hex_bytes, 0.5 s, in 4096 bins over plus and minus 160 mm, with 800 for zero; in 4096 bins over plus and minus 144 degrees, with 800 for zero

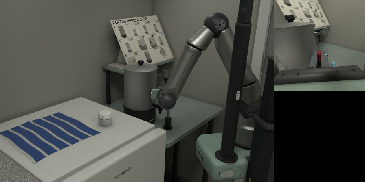R 124 478 1357, -2 13 99, 100 0 2, 9. Base. Camera 686, 0 34 94, 100 -1 0

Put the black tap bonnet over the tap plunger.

7867F981E8018077FFFFF800800800
